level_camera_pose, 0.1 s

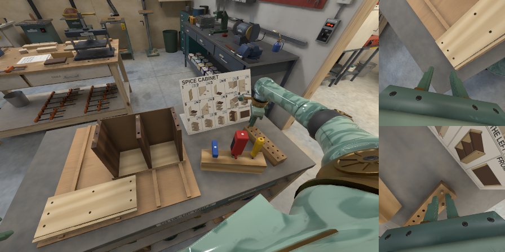R 329 532 557, 2 100 -1, 23 0 97, 18. L -507 469 78, -20 92 34, 78 36 -52, 40. Base. Head -30 45. Camera 1479, 0 71 71, 100 0 0
R582633389502600499523500597018 L373617270480592534578536448040 B500500500 E500500

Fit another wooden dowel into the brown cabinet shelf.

R582634389502600500523500597018 E501500
